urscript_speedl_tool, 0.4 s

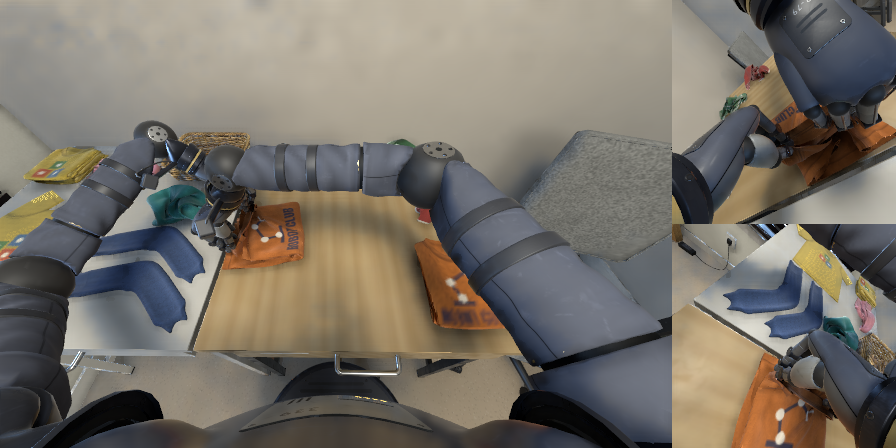R -243 451 287, 16 99 -1, -99 16 3, 0, tips 14 42 125, 21 50 125, 5 51 127, -13 47 122, -28 49 109. L -239 450 410, 13 99 -1, -99 13 2, 0, tips 14 -41 124, 22 -52 126, 2 -50 126, -13 -47 121, -28 -49 110. Base. Head 0 52. Camera 1327, 0 79 61, 100 0 0

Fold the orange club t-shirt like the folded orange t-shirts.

speedl(in_tool([0.000, 0.041, 0.101, 0.03, -0.01, 0.00]), a=5) # right
rq_move(255) # right
set_thumb([0.000, 0.000, 0.000]) # right
set_index([0.000, 0.000, 0.000]) # right
set_middle([0.000, 0.000, 0.000]) # right
set_ring([0.000, 0.000, 0.000]) # right
set_little([0.000, 0.000, 0.000]) # right
speedl(in_tool([0.002, 0.037, 0.100, 0.03, 0.00, 0.04]), a=5) # left
rq_move(255) # left
set_thumb([0.000, 0.000, 0.000]) # left
set_index([0.000, 0.000, 0.000]) # left
set_middle([0.000, 0.000, 0.000]) # left
set_ring([0.000, 0.000, 0.000]) # left
set_little([0.000, 0.000, 0.000]) # left
set_base([0.000, 0.000, 0.000])
set_head([0.00, 0.00])
